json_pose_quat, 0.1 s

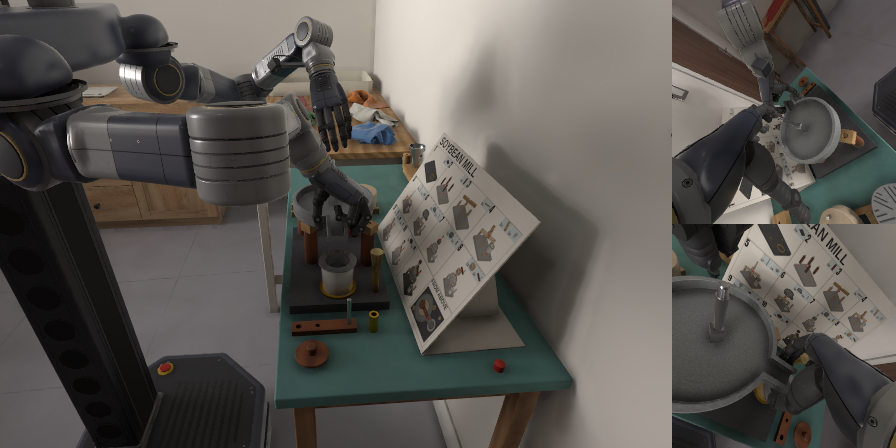R 463 -39 892, -13 0 -99, 99 0 -13, 54, tips 15 12 124, 23 81 126, 6 81 125, -10 40 66, -21 39 60. L 460 160 1002, 20 0 -98, 0 100 0, 96, tips 15 32 111, 22 -124 111, 4 -123 113, -15 -109 115, -28 -92 105. Base. Camera 414 -720 1301, 6 86 -51, 100 -7 -1
{"right": {"position": [0.463, -0.039, 0.892], "rotation": [0.044, -0.704, -0.707, 0.046], "gripper": 0.054, "thumb": [0.015, 0.012, 0.124], "index": [0.023, 0.081, 0.126], "middle": [0.006, 0.081, 0.125], "ring": [-0.010, 0.040, 0.066], "little": [-0.021, 0.039, 0.060]}, "left": {"position": [0.460, 0.160, 1.002], "rotation": [0.100, 0.001, 0.995, 0.000], "gripper": 0.096, "thumb": [0.015, 0.032, 0.111], "index": [0.022, -0.124, 0.111], "middle": [0.004, -0.123, 0.113], "ring": [-0.015, -0.109, 0.115], "little": [-0.028, -0.092, 0.105]}, "base": [0.000, 0.000, 0.000]}

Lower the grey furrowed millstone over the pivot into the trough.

{"right": {"gripper": 0.053, "little": [-0.021, 0.039, 0.059]}, "left": {"position": [0.461, 0.160, 1.002], "thumb": [0.015, 0.036, 0.106], "index": [0.021, -0.130, 0.107], "middle": [0.004, -0.130, 0.108], "ring": [-0.012, -0.129, 0.106], "little": [-0.030, -0.124, 0.084]}}
